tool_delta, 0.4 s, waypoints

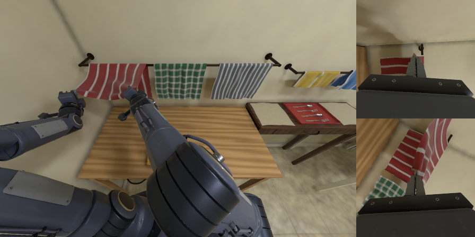R -222 361 479, -46 31 83, -56 -83 0, 2. L -506 357 477, -42 3 91, 12 -99 9, 2. Base. Head 0 49. Camera 1598, 0 75 66, 100 0 0

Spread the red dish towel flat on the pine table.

R493533454503506513498 L515540464508500500498 B500500500 E499500
